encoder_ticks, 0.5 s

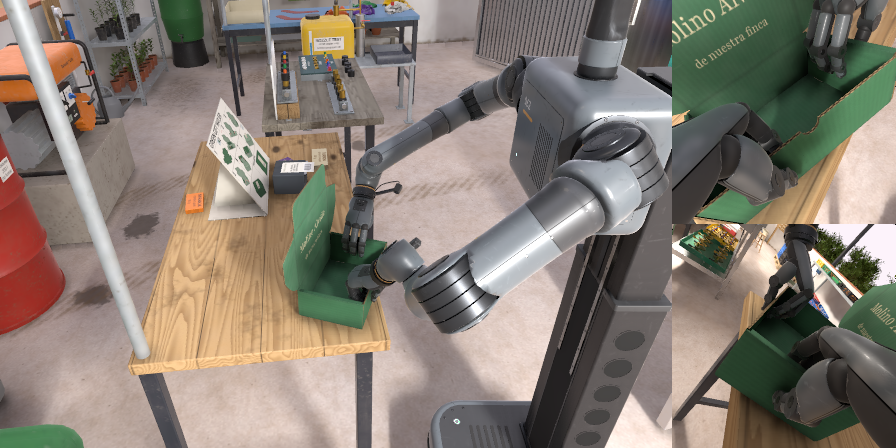R joints 8 65 -34 102 106 -45 -74, 450 -249 848, 9 18 -98, 24 95 19, 15, tips 17 43 121, 26 74 125, 6 74 124, -15 73 121. L joints 59 37 -107 103 5 -39 104, 429 -61 838, -13 -18 -98, -89 46 3, 0, tips 17 -38 123, 24 -53 125, 6 -51 124, -13 -47 121. Torso joints 772. Base. Camera 451 849 1655, 5 -83 -55, -100 -4 -3
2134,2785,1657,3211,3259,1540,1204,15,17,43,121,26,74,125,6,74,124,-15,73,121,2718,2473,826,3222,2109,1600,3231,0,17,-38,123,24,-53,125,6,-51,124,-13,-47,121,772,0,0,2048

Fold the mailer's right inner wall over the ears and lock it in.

2103,2748,1715,3158,3356,1495,1090,0,22,67,111,25,58,121,6,65,122,-15,66,120,2717,2470,824,3215,2111,1604,3229,0,20,-67,109,22,-26,110,6,-50,123,-13,-46,121,772,0,0,2048
